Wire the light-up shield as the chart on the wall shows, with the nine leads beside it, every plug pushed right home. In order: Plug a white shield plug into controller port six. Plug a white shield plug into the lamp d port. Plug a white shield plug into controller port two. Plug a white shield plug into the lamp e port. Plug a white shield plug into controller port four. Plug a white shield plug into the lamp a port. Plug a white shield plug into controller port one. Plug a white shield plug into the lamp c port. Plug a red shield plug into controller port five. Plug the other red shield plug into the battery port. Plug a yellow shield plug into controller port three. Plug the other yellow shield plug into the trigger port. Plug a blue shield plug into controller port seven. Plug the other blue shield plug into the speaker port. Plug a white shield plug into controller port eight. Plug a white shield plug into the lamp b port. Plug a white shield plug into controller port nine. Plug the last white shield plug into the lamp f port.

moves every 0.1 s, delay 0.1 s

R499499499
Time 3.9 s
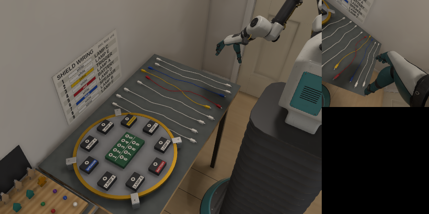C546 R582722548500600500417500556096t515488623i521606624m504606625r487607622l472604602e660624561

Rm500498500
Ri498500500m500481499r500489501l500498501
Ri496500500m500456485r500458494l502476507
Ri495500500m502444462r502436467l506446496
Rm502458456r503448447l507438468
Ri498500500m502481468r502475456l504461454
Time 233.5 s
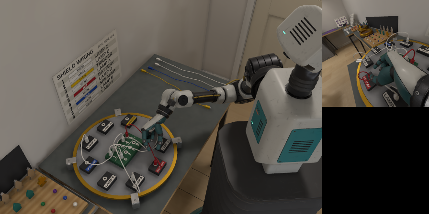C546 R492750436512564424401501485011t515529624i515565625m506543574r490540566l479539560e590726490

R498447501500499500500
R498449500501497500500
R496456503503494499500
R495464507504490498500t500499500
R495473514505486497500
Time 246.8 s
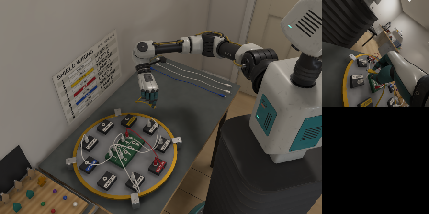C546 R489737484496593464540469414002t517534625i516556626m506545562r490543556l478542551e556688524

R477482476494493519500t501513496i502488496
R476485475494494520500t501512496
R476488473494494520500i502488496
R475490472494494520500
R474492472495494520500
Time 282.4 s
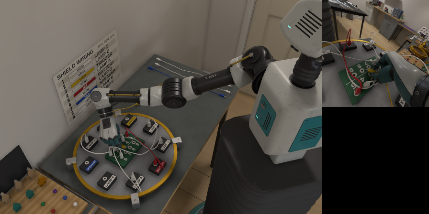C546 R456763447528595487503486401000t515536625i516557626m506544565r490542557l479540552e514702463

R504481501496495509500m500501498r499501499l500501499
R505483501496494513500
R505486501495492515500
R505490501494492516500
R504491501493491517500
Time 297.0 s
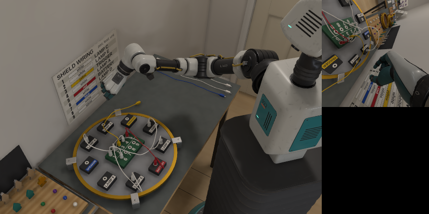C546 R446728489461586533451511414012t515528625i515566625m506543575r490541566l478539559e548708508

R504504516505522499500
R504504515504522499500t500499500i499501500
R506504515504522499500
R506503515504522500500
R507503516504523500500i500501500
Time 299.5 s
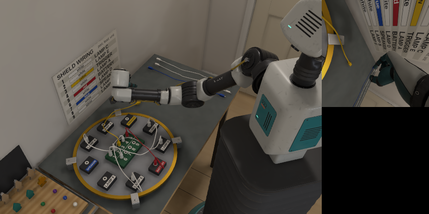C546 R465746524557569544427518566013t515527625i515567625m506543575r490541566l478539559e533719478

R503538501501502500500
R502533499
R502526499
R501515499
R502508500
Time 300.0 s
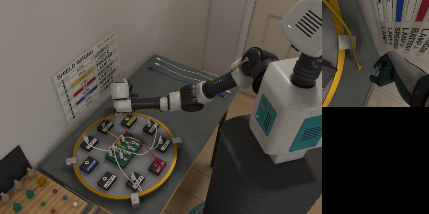C546 R466763525560568542431518570013t515527625i515567625m506543575r490541566l478539559e533720474

hold
hold
R501498499
hold
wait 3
R502499500500500502500
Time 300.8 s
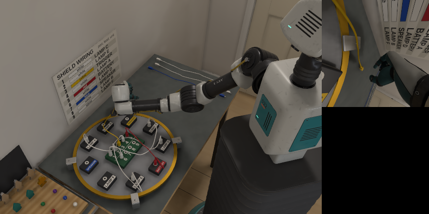C546 R466765525560568542431518570013t515527625i515567625m506543575r490541566l478539559e533720474

R503501500499500504500
R505504502497499507500
R506507503496499510500
R507510504495499513500
R507511504494499514500
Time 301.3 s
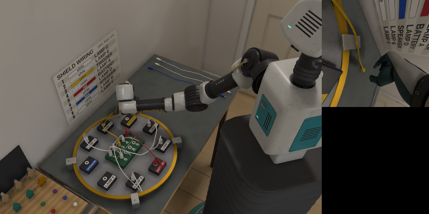C546 R467768526552575540429513569013t515527625i515567625m506543575r490541566l478539559e538722477

R507510504494499514500
R507509504494499513500
R506507502496500510500
R504504501497500507500
R502501500
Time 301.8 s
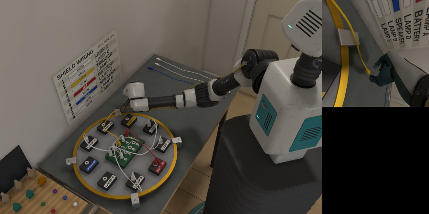C546 R469774527536587534426504567013t515527625i515567625m506543575r490541566l478539559e550726485

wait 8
R500498499
hold
hold
R500500499500500502500
R501502500499499503500
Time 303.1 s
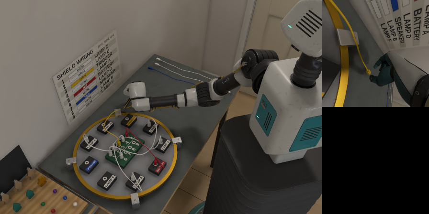C546 R469774527534588533426504567013t515527625i515567625m506543575r490541566l478539559e551726486

R501506500498499505500
R502507500497499506500
R502509499
R502509499499500503500
R500507499
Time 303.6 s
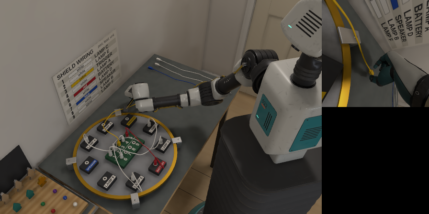C546 R469778528527591530425500566013t515527625i515567625m506543575r490541566l478539559e555727488

R500505499500500501500
hold
hold
R501498500
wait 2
Rt500506500i500496500
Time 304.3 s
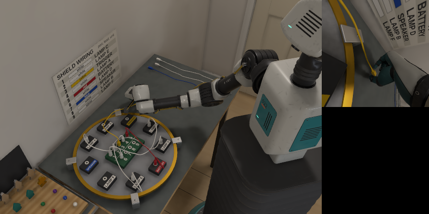C546 R469780528526592530425500566013t515527625i515567625m506543575r490541566l478539559e555727487

hold
R501498499t500506500i500496500
Rt500506500i500495500
Rt500505500
Rt500506499i500495500
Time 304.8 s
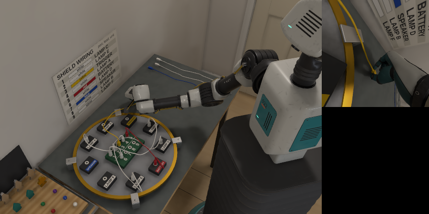C546 R469780528526592530425500566003t515534625i515561625m506543574r490541566l478539559e555727487

Rt500501499i500498500
Rt501510497i502490497m500500499r500500499
Rt502519493i503481492m500500497r500500497l501500497
Rt503526489i504476489
Rm500500497r500500497
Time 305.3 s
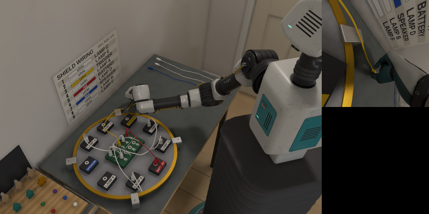C546 R469780528526592530425500566000t515537624i516558625m506543573r490541564l479539558e555727487

Rm500500497r500500497l501500498
Rt505524490i501476489m500500497l500500498
Rm500500497r500500497l500500498
Rt509523491m500500497r500500497l500500498
hold
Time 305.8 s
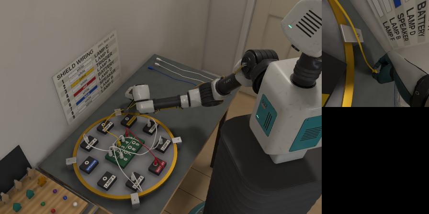C546 R469780528526592530425500566000t511538624i516558625m506543568r491540560l479539554e555727487

Rt509525490i504477490m500500497r499501498l500501498
hold
Rt506525489m500500497r499501498
Ri502476489m500501498r500501499l500501499
hold
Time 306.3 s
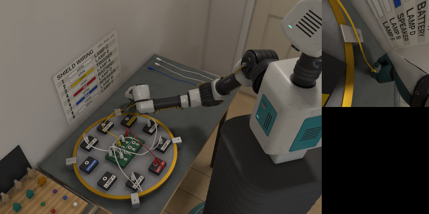C546 R469780528526592530425500566000t516538624i519559626m506544564r490541557l479540552e555727487

hold
R500496499m500501499r500501499l500501499
R499493498
R498487496
R496481495
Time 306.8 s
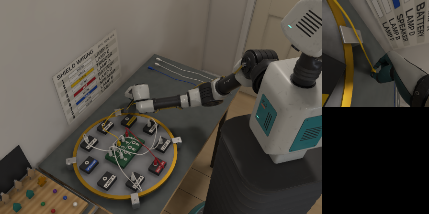C546 R469779527526592530425500566000t517538624i516558625m506545563r490542556l478542551e555727488

R495471494
R495463494499500500500
R496457495498499500500
R496456495495498500500
R495459494492496501500t502524489r500501500
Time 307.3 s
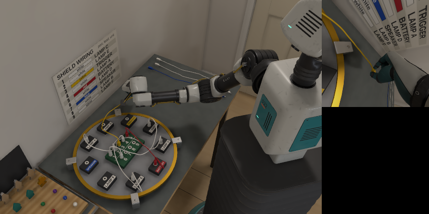C546 R467765525526592529425500566000t518538624i516558625m506545562r490542556l478542551e553725490

R493462492488493501500
R491467490485491501500
R490471488483489501500
R490475485481488502500
R490479484481488502500
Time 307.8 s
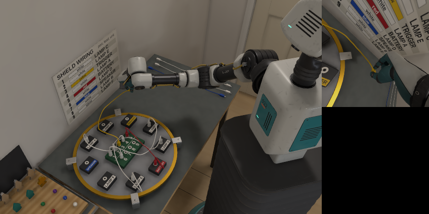C546 R462750521522597512417512554000t517538624i516558625m506545562r490543556l478542551e552716502

R491482484481488503500
R492485485480488503500
R493488486480489503500t501524490
R494491486480489503500
R495493486480490504500
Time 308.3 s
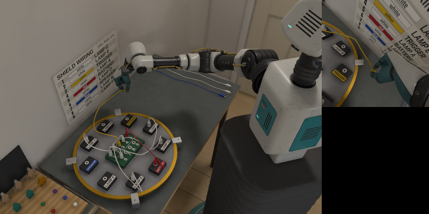C546 R458743513518597486408522532000t517538624i516558625m506545562r490543556l478542551e553703514

R496494486479490505500
R498495486479491505500
R499497487479491505500
R501498486480491506500
R501498485480492507500
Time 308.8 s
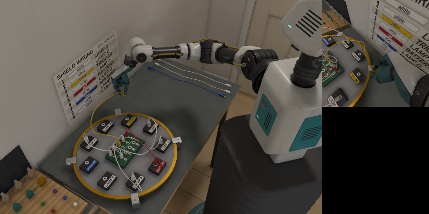C546 R457741505516589458403522509000t516538624i516558625m506545562r490543556l478542551e554694520

R503498483480492507500
R505499482480492507500
R507500481480492507500
R507502481481493507500
R506508483484495506500
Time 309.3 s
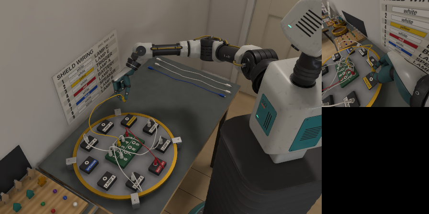C546 R458741497514574434401510491000t516538624i516558625m506545562r490543556l478542551e555692522

R504516486487496506500
R503525490492498504500
R503531493495499502500
R502531495
R502527497499499500500t501524490
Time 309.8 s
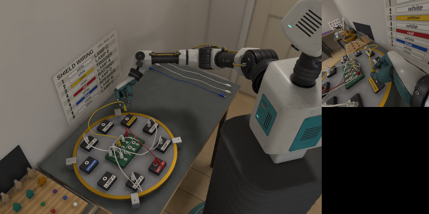C546 R459751492512563423401502485000t516538624i516558625m506545562r490543556l478542551e554700517

R501517498
R501510499
R501504499
hold
hold
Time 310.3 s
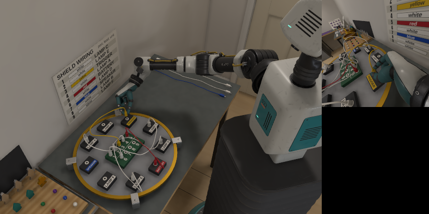C546 R459758491513562423401502485000t515538624i516558625m506545562r490543556l478542551e551705511

hold
hold
hold
hold
hold
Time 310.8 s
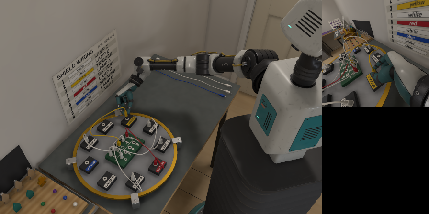C546 R459758491513562423401502485000t515538624i516558625m506545562r490543556l478542551e551705511

R502499499501500501500
R502501499501500503500
R503504499501500504500
R503506498501500504500
R503507498
R502506498
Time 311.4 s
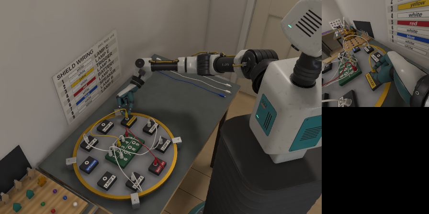C546 R460760491510564424401497485000t515538624i516558625m506545562r490543556l478542551e552706512

R502505499
R502504499
R502504499
R501504499
hold
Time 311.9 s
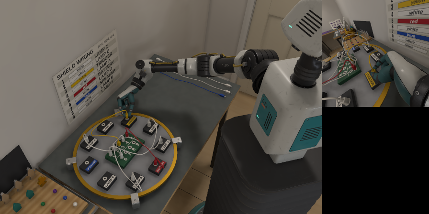C546 R460762491510564424401497485000t515538624i516558625m506545562r490543556l478542551e552707511

hold
hold
R502503499
R503505499
R503506498
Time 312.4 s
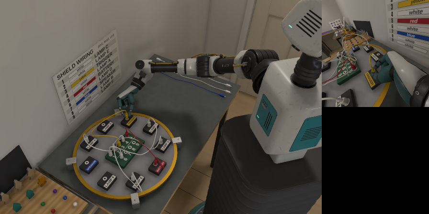C546 R460763491510564424401497485000t516538624i516558625m506545562r490543556l478542551e551707510

R504507498
R503508497
R503509497
R501508498
R500507499
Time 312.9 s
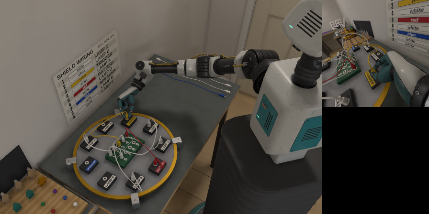C546 R460764491509564424401496485000t517538624i516559625m506545562r490543556l478542551e551707510

R500505500
R501505500
R502505500
R503506501
R504506500
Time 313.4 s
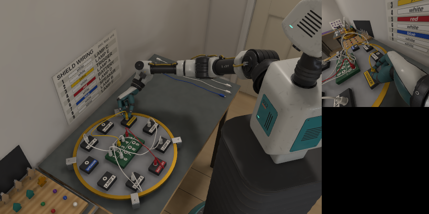C546 R460764492510564424401496484000t517538624i516558625m506545562r490543556l478542551e550708509

R505506500
R505506498t499523490i505475488
R505507497
R504507496
R503507496
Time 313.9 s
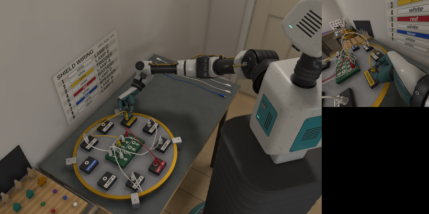C546 R460765491509564424401496485000t517539624i516559625m506545562r490543556l478542551e550708509

R502507497501500499500t498521491i505474488
R502507499
hold
hold
hold
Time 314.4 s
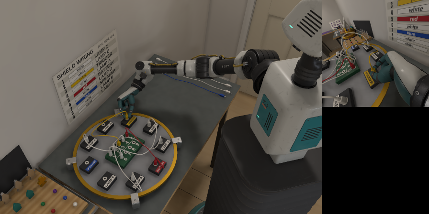C546 R460765492509564424401496485000t518538624i516559625m506545562r490543556l478542551e550708509

R502503499t498511496i502487495
R501499499t499500500i500499500
Rt500498500i500502500
R501499498t500496500i499504500
Rt499493500i499505500m500500502r500499502l500499501
R501497498t498492500i499506500m500497504r500497504l501497503
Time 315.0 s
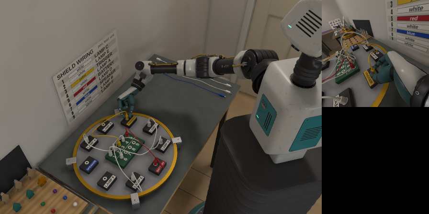C546 R460765492510564424401497485003t518536624i516562625m506545562r490543556l478542551e551708509

Rt498495500i499502500m500499505r500499505l500499504
R501497499m500499507r500499503l500499503
R501496500m500500506r500500502l501499506
R501495502m500501504r500500502
R500492505i500499500m500500502r500500502
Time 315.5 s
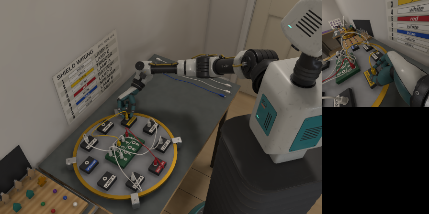C546 R460764492510564424401497485011t516529624i515566626m506543570r490541561l478539556e551708510

R500488508m500500502r500500502
R499481511m500500502r500500502
R499475512m500500502r500500502
R499466511
R500460510r500500502
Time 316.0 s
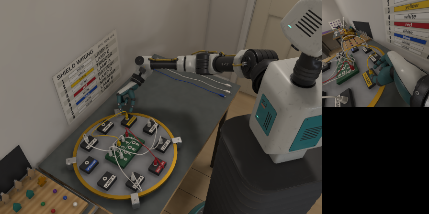C546 R460759496510564424401497485011t516529624i515565626m506543573r490541564l479539559e551704512

R503457508r500499501
R508459507500498500500r500499501
R517469509501495500500
R525481514502493499500t500499500
R536496521503490499500
